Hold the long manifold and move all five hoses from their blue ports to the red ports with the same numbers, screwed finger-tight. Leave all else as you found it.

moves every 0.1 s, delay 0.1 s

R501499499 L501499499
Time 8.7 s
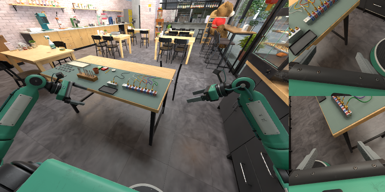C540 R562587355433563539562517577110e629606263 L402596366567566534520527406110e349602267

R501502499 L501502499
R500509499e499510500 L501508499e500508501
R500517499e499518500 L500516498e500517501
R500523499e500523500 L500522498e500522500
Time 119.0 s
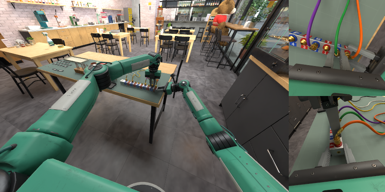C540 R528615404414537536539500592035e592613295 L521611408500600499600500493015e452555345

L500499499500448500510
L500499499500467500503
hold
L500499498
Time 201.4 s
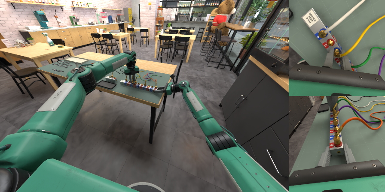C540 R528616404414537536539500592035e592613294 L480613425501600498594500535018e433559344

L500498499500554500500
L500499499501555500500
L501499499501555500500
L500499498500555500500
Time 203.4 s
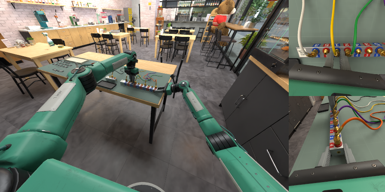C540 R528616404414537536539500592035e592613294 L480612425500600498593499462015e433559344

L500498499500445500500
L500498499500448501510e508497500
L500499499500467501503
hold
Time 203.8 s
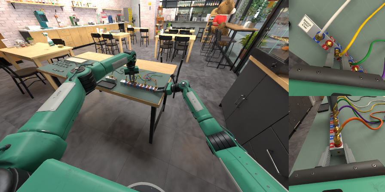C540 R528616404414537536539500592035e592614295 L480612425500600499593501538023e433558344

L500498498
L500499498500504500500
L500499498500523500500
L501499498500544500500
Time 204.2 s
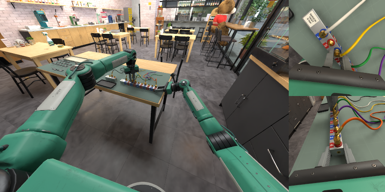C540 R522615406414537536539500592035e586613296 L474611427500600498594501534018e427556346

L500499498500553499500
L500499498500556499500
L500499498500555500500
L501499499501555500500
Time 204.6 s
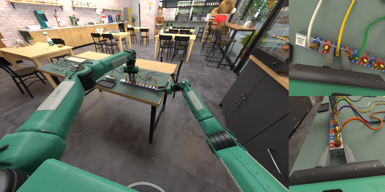C540 R522615406414537536539500592035e586613296 L474611427500600498590499457018e427557346

L501498499501556500500
L500498498500548500492
L500499498500509500500
L500499498500467500500
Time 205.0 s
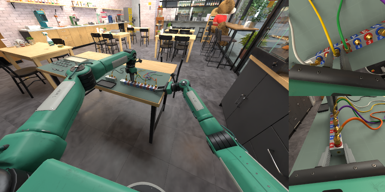C540 R522615406414537536539500592035e586613296 L474611427500600499541499409015e427557346

L500499498500448500500
L500499498500445500493
L500499498500444500500
L500499498500445500500
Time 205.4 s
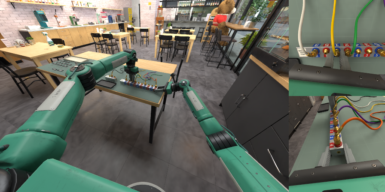C540 R522615406414537536539500592035e586613296 L474611427500600499592499462015e427557346

L500499498500445500500
L500499498499448500510
L500499498499467500503
hold
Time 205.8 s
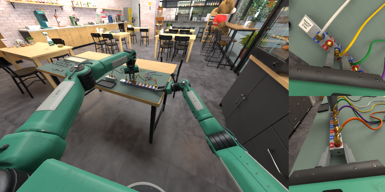C540 R522615406414537536539500592035e586613296 L474611427500600498593500537024e427557346

hold
L500499499501504500500
L500499499501523500500
L500499499500544500500
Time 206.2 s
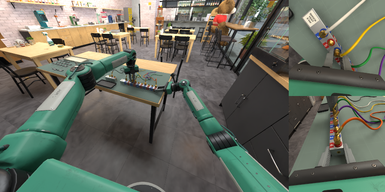C540 R522615406414537536539500592035e586613296 L474611427500600499594500535018e427557346

L501498498500554500500
L501498498500556500500
L500498498500555500500
L501499499500555499500
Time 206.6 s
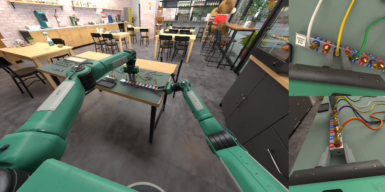C540 R522615406414537536539500592035e586613296 L474611427500600498590499457018e427557346

L500499499501555499500
L500499498501549500492
L500499498500510500500
L501499499500467500500
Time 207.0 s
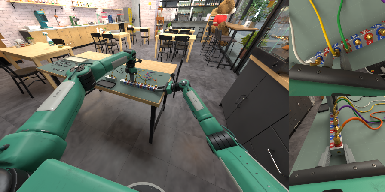C540 R522615406414537536539500592035e586613296 L474611427500600499541499409015e427558346

L501499499500448500493
L501499499500444500500e506498501
L500499499500443500500
L500499499500443500500
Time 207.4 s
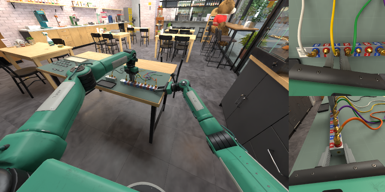C540 R522615406414537536539500592035e586612296 L474611427500600498592499461015e427557346

L500499499500443501500
L500499499500447501510
L500499499500467500503
L500499499500488500500
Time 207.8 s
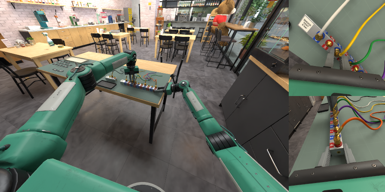C540 R527616404414537536539500592035e592613295 L480612425500600499593500537025e433558344

hold
L500498498500504500500
L500498498500523500500
L500499498500544500500
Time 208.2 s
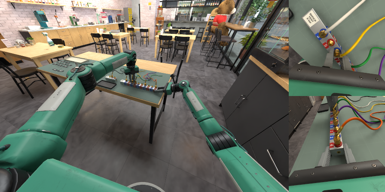C540 R527616404414537536539500592035e592613294 L480612425500600498594500535018e433558344

L501499498500554500500
L501499498501555500500
L500499499501556499500
L499499499500555499500
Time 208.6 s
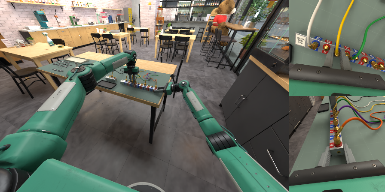C540 R528616404414537536539500592035e592613294 L480612425500600499591500458018e433558344

L500499498500556500500
L501499498500549500492
L500498498500510500500
L500498498500467500500
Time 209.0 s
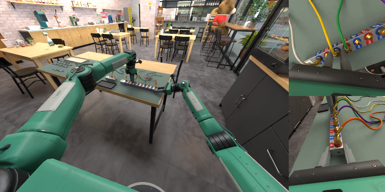C540 R528616404414537536539500592035e592613294 L480612425500600498541498409015e433558344

L500498498500448500500
L500498498500445501500
L500498499500444501493
L500499499500443500500
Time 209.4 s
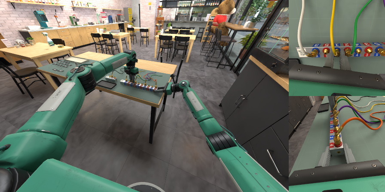C540 R527616404414537536539500592035e592613294 L480612425500600498592499462015e433558344

L500499499500444500500
L500499499500448501510
L500499499500468501503
L500499499500489500500
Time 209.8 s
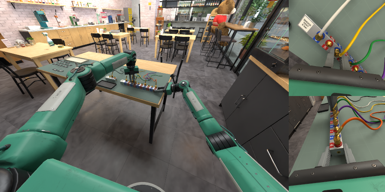C540 R527616404414537536539500592035e592613295 L480612425500600498593500537015e433558344

L500499499500498500500
hold
hold
L500498498
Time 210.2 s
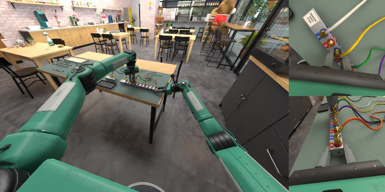C540 R528616404414537536539500592035e592613294 L480612425500600498591501541018e433558344

hold
hold
hold
L501499498
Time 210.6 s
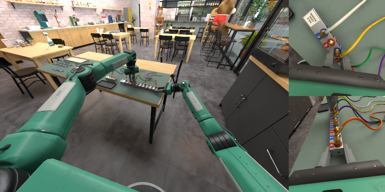C540 R528616404414537536539500592035e592613294 L480612425500600498591501541018e433558344

L501499498500504500500
L500499498500524500500
L500499498500544500500
L500499498501554500500
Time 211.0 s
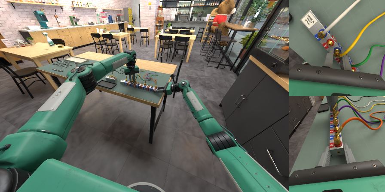C540 R528616404414537536539500592035e592613294 L480612425500600498598500518018e433558344

L501498498501556499500
L501498498500556499500
L501499498500555500500
L500499499500555500500
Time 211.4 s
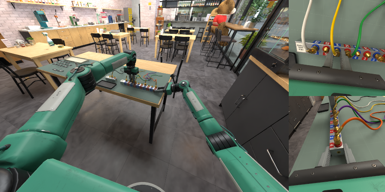C540 R528616404414537536539500592035e592613294 L480612425500600498580499439018e433558344

L500499499500548500492
L501498498500509500500
L501498498500468500500
L501498498500448500500
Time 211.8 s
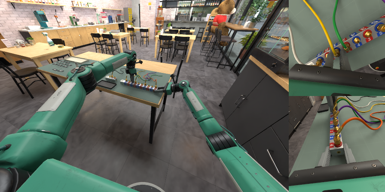C540 R528616404414537536539500592035e592613294 L480612425500600498553498415015e433558344

L501499498500444500493
L501499498500444500500e505497500
L500499498500444501500
L500499498500444501500
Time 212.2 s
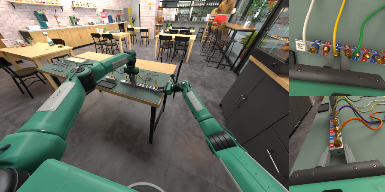C540 R528615404414537536539500592035e592614295 L480612425501600498598499482015e433557344

L500499498500448500510
L500499498500468500503
hold
hold
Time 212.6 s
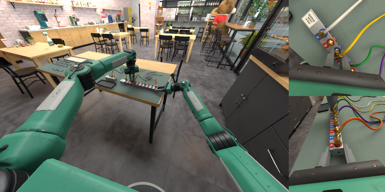C540 R522615406414537536539500592035e586613296 L474611427500600499591500540015e427556346

L500499498500504500500
L500499498500523500500
L500498499500544500500
L501498499500553500500
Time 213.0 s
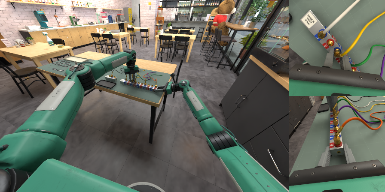C540 R522615406414537536539500592035e586613296 L474611426500600498598500517018e427557346

L501499498500555500500
L500499498501555500500
L500498499501555500500
L500498499500555500500
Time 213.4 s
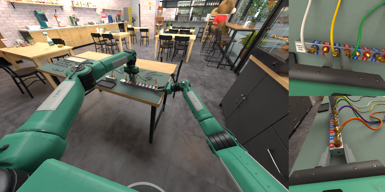C540 R522615406414537536539500592035e586613296 L474611426500600499580499440018e427557346

L501499498500548500492
L500499498500509500500
L500499498500468500500
L500499498500448500500
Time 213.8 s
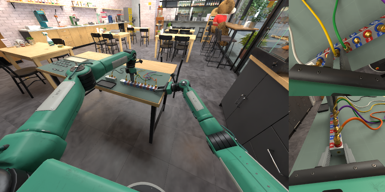C540 R522615406414537536539500592035e586613296 L474611427500600498553499415015e427557346

L500499498500444500493
L500499498500445500500
L500499498500445500500
L500499498500444500500
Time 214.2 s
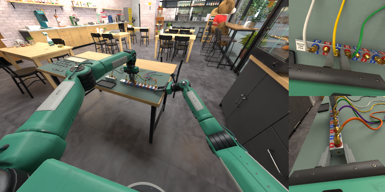C540 R522615406414537536539500592035e586613296 L474611427500600499598499481015e427557346

L500499498500448500510
L500499498499467500503
hold
hold
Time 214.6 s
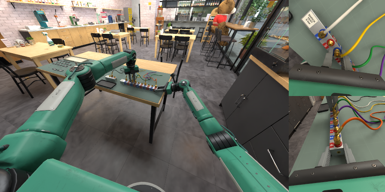C540 R522615406414537536539500592035e586613296 L474611426501600498591500541018e427557346

L501498499501504501500
L501498499501523500500
L501499498500544500500
L500499498500554500500
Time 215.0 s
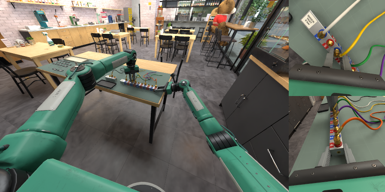C540 R522615406414537536539500592035e586613296 L474611427500600499598500518018e427557346

L500499498500556500500
L500498498500556499500
L500499499500556499500
L500499499500555500500
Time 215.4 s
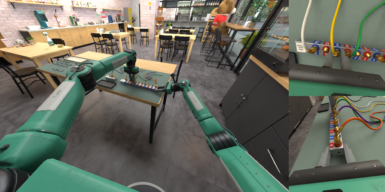C540 R522615406414537536539500592035e586613296 L474611426500600498579499439018e427558346

L501499498501547500492
L501498498501509500500
L500498498500468500492
L500498498500448500493
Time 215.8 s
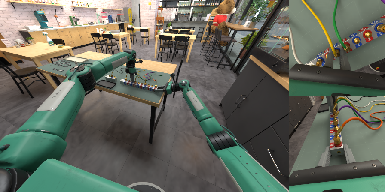C540 R522615406414537536539500592035e586613296 L474611427500600499552499415015e427558346

L500498498500444500500
L500498498500444500500
L500499498500444500500
L500499498499444500500e507499501
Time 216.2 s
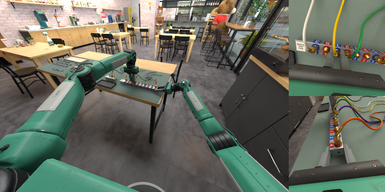C540 R522615406414537536539500592035e586613296 L474611426500600499598499482015e426558346

L501499498499448500510
L501499498500468501503
L500499498500489501500
L500498499500498500500
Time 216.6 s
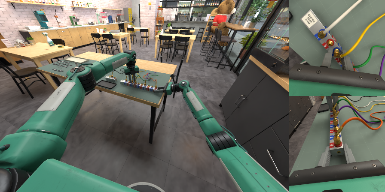C540 R528616404414537536538500592035e592613295 L480612425500600499591501541018e433558344

L500498499500504500500
L501498498500524500500
L501499498500544500500
L500499498500553499500
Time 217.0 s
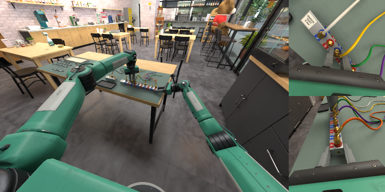C540 R528615404414537536538500592035e592613295 L480612425500600498598500518018e433558344

L500499499500555499500
L500499499501556500500
L500499498501556500500
L500499498500555500500
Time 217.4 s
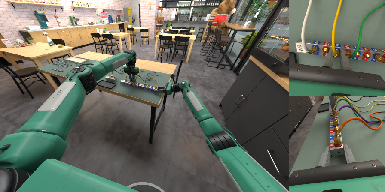C540 R528615404414537536538500592035e592613295 L480612425500600499580499440018e433558344

L500499498500548500492
L501499498500509500500
L500498498500467500493
L500498498500448500500
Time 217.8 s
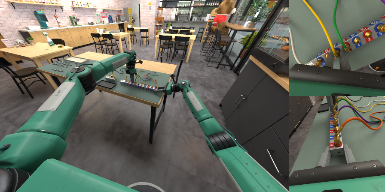C540 R527615404414537536538500592035e592613294 L480612425500600498553499416015e433558344

L500498498500445500500
L500498498500445500500
L500499498500445500500
L500499498500444501500
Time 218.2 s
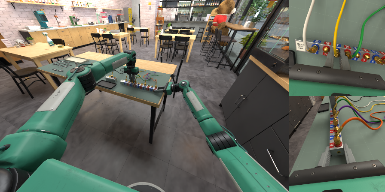C540 R528615404414537536538500592035e592613294 L480612425500600499598499482015e432558344

L501499498499448501510
L501499498500468500503
L500499498500489500500
hold
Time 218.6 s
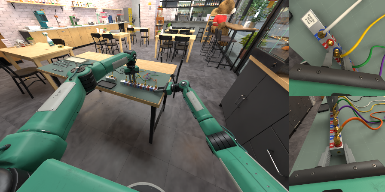C540 R528615404414537536538500592035e592613295 L480612425500600499591500541018e433558344

hold
L501498499
hold
hold
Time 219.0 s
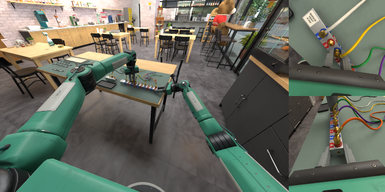C540 R528615404414537536538500592035e592613295 L480612425500600498591501541018e433558344

hold
L500499498
L500499498500504500500
L500499498500523500500
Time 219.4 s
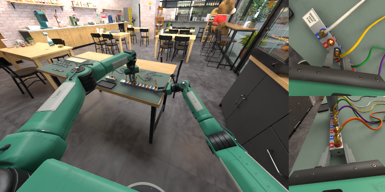C540 R528615404414537536538500592035e592613295 L480612425500600498592501538018e433558344

L500499498500543500500
L500499498501553500500
L501499499501555499500
L501499499500556499500
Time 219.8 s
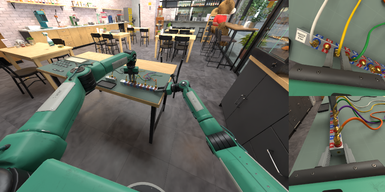C540 R527615404414537536538500592035e592613295 L480612425500600499595499468018e433558344

L501499498500556500500
L500498498500555500500
L500498498500547500492
L501498499500509500500
